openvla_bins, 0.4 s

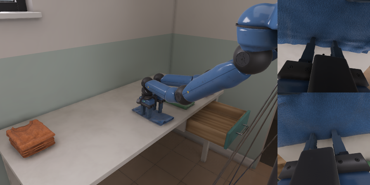R 127 118 1396, -2 92 40, -69 -30 66, 42. L 48 147 1326, -3 92 40, 69 31 -66, 43. Base. Camera 1484, 2 -92 -40

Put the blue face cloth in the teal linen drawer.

128 129 129 128 128 128 106 128 130 129 128 128 128 99 128 128 128
